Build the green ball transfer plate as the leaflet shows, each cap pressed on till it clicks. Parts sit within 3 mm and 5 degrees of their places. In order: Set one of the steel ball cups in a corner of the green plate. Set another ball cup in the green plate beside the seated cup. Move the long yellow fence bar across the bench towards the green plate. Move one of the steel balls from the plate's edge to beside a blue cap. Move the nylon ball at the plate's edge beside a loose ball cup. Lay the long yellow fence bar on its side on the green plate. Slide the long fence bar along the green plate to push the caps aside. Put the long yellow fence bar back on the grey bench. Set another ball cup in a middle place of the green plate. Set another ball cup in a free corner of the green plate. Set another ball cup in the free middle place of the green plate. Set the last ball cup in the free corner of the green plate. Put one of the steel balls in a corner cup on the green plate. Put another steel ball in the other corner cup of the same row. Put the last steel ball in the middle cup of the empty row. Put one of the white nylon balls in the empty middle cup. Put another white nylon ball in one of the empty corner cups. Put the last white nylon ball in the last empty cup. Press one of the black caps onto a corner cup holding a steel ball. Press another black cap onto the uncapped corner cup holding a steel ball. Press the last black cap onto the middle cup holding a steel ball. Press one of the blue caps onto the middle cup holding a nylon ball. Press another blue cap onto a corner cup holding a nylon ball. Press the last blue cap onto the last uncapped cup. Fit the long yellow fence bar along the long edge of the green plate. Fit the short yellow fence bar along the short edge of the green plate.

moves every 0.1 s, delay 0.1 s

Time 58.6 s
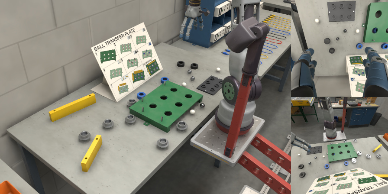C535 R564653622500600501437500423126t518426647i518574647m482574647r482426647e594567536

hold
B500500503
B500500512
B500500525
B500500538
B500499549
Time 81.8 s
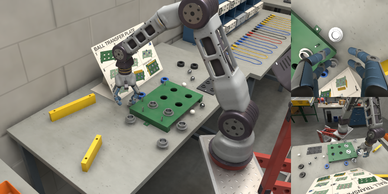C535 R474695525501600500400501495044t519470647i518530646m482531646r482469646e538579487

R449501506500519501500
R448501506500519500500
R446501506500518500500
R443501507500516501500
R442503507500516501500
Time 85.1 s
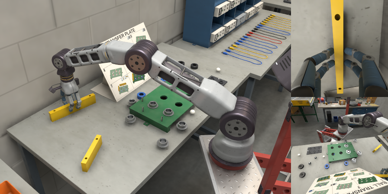C535 R413709532500600500436500577020t519482647i518518647m482518647r482482647e498626497

Rt500501500i500495500m500495500r500505500
Ri500499500m500498500r500501500
Rt500511496i500485494m500485494r500515494
Rt500522490i500472486m500472486r500529485
R500498499500499500500t500529485i500462477m500462477r500539476
R501488498500496500500t500527485
R505477496500492500500m500463477
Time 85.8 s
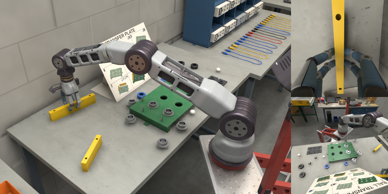C535 R413709532500600500435500576014t519486646i518515646m482515646r482486646e498625496

R515470487500488500500r500536478
R526468477500485500500t500525486
R535472469500485500500
R540481466500486500500
R542489463500488499500
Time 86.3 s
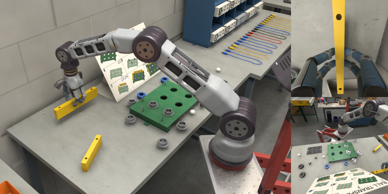C535 R424695522500600500420499560013t519486646i518515646m482515646r482486646e510602488

R543492462500490499500
R543495462499491499500
R543496462499491500500
R543498463500490500500
R543498462500489500500
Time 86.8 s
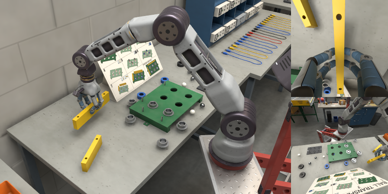C535 R446693503499600500410499545013t519486646i518515646m482515646r482486646e527583477

R543499462500489499500
R543499462499489499500
R543499463499489499500
R543499463500489499500
R542499462500490500500
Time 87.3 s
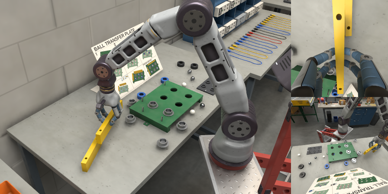C535 R468693483500600500403500526013t519486646i518515646m482515646r482486646e543573467

R543499462500490500500
R543501463499491499500
R543503463500491499500
R542506463500490499500
R542508463500489500500
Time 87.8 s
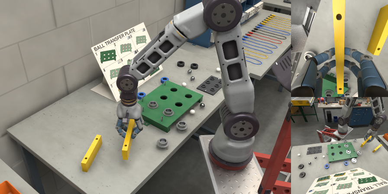C535 R490694464500600501400500509013t519486646i518515646m482515646r482486646e560566460

R539515466499487500500
R535521469499485500500
R524525479499485499500
R514523488500487499500
R505515496
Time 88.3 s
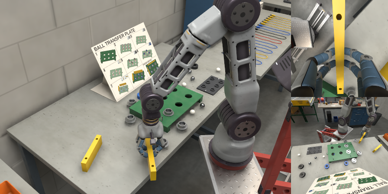C535 R506704449500600500401500485013t519486646i518515646m482515646r482486646e562566456

hold
R500500500499500500500
hold
hold
hold
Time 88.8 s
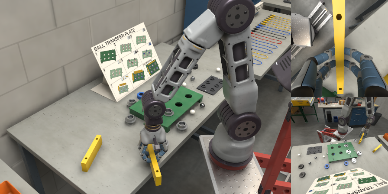C535 R507706448500600500402500481013t519486646i518515646m482515646r482486646e560566456

hold
R499504501500499500500
R498508502
R499509502
R499506501
R500503500
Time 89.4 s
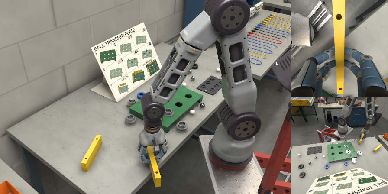C535 R507710449500600500402500480013t519486646i518515646m482515646r482486646e556567455

hold
hold
hold
R500501500t500513494i500479491m500480491r500520491
R500500500t500500501i500499500m500499500r500501500
Rt500499500i500501500m500501500r500499500
